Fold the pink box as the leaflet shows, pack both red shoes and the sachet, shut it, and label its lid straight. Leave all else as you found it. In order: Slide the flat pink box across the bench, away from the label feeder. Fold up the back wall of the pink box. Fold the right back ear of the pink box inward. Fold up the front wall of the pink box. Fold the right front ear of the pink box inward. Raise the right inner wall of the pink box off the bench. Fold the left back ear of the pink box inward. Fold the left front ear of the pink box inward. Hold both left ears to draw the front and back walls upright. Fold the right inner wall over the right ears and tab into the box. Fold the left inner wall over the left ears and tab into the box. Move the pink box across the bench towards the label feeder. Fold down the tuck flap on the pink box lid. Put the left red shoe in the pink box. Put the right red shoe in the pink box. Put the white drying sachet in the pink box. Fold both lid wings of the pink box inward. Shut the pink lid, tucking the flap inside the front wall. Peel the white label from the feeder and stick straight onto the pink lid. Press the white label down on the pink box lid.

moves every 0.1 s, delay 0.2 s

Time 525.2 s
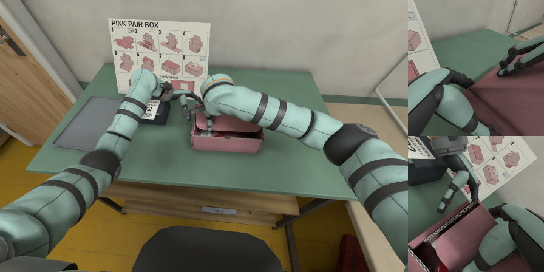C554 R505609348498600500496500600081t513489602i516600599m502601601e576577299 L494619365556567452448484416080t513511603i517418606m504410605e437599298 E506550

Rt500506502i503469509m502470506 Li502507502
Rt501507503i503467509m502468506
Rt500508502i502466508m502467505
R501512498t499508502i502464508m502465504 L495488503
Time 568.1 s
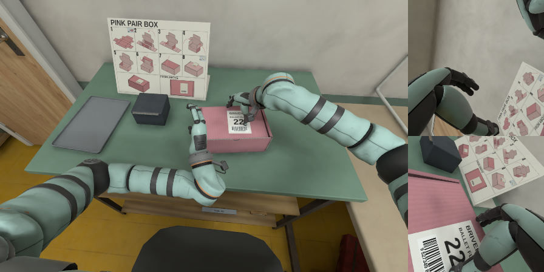C554 R530614355497600505448494585081t513493603i518588604m503589606e600578286 L492598336462526589489594468060t513497605i518424605m503424605e431603292 E506550

hold
hold
hold
hold
Rt498503500
Rt498502500
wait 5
R506490499
R516471499501498501500
R530461498501495501500t500498501e522481492
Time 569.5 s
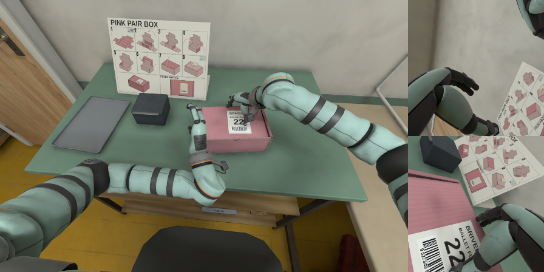C554 R531614355497600505448494585081t513493603i518588604m503589606e600578286 L492598336462526589489594468060t513497605i518424605m503424605e431603292 E506550

R545468496500493500500t501496500
R553476496500491500500
R555479497500491500500
R556480497500492500500
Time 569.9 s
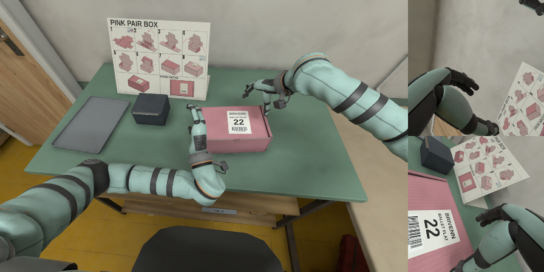C554 R546601354496600506442493581081t512492604i518588604m503589606e610571281 L492598336462526589489594468060t513497605i518424605m503424605e431603292 E506550

R556480498500492500500
R542484498500493499500
R518492498
hold
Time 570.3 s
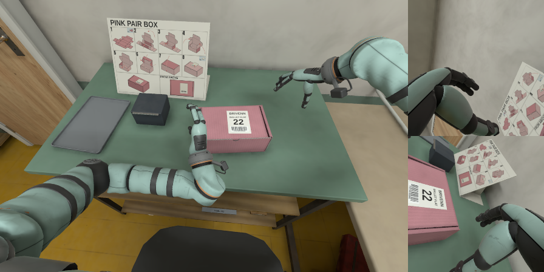C554 R571592353494600506432492573081t513491603i518588604m503589606e620564271 L492598336462526589489594468060t513497605i518424605m503424605e431603292 E506550

hold
hold
hold
hold
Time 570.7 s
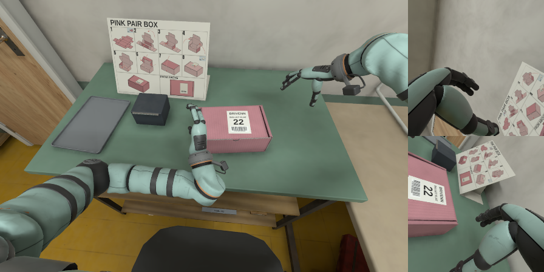C554 R573592353495600505431493572081t513491603i518588604m503589606e622563270 L492598336462526589489594468060t513497605i518424605m503424605e431603292 E506550

hold
hold
hold
R499498499
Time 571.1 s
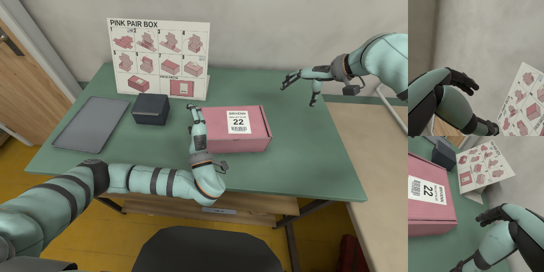C554 R573592353495600505431493572081t513491603i518588604m503589606e622563270 L492598336462526589489594468060t513497605i518424605m503424605e431603292 E506550

hold
hold
hold
hold
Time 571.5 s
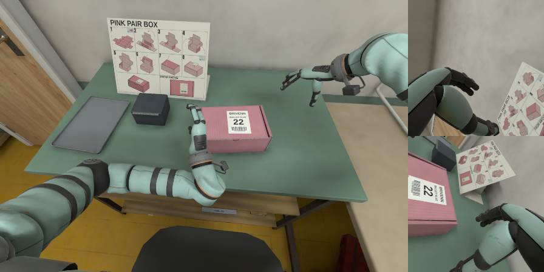C554 R573592353495600505431493572081t513491603i518588604m503589606e622563270 L492598336462526589489594468060t513497605i518424605m503424605e431603292 E506550

done
